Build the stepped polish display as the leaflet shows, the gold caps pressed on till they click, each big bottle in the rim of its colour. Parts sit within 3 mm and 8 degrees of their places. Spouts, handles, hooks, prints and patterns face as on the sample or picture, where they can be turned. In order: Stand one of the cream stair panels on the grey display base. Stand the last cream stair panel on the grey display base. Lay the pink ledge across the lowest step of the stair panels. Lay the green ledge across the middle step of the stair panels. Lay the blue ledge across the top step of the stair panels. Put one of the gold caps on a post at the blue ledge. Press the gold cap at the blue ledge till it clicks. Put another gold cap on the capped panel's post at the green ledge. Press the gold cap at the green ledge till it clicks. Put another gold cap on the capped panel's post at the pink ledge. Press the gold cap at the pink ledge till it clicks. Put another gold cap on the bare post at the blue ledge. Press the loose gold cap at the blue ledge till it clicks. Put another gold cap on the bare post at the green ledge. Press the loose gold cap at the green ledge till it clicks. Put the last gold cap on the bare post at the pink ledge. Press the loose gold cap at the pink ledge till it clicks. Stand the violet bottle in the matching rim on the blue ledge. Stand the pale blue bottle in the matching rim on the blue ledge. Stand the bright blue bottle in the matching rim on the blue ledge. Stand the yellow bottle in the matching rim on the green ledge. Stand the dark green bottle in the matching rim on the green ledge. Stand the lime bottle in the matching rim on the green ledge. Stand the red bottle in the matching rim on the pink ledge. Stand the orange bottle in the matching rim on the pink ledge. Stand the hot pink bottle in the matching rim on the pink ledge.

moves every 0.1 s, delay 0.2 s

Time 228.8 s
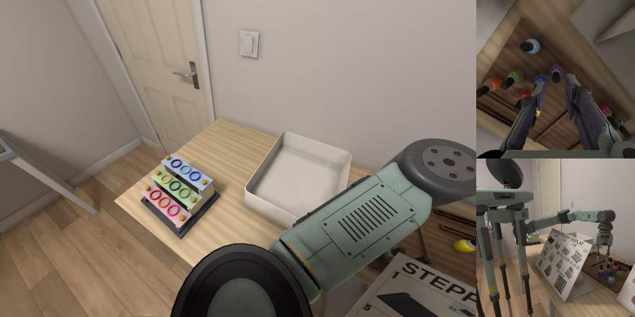C546 R655604251500600500403500476031e574551290

R500521500
R500518500
R499512500
R500507500
hold
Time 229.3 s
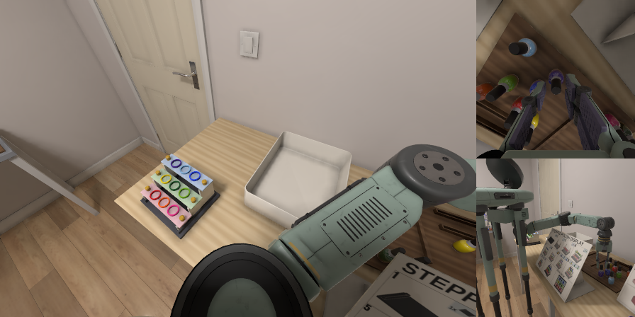C547 R655614251500600500403500476031e574556291

hold
R500500499500500500469
hold
R500500500
hold
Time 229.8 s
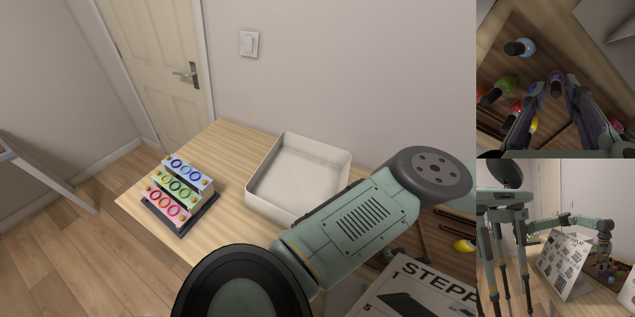C546 R655615251500600500403500476027e575556291

hold
hold
hold
hold
hold
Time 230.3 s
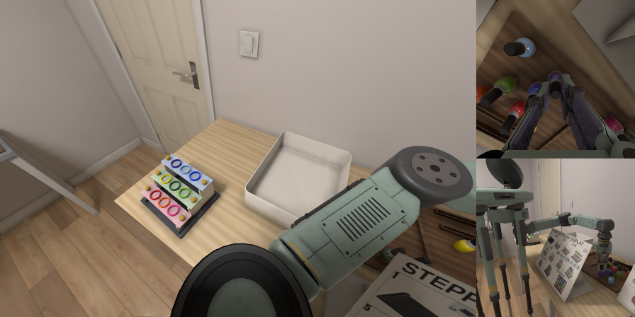C546 R655615251500600500403500476015e574556291

hold
R500492500
R498484501
R490472504
R480465507
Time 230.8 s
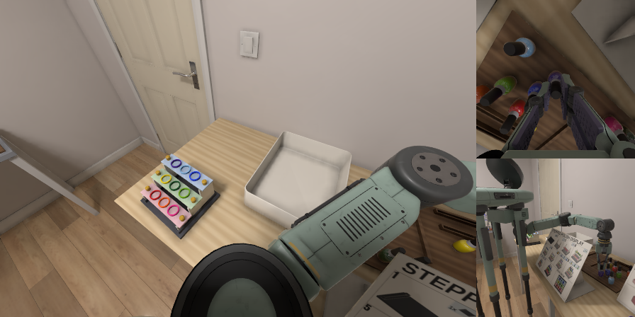C547 R655613251500600500403500476015e574554291

R468465511
R458470514
R452477516
R450483517
R448488518
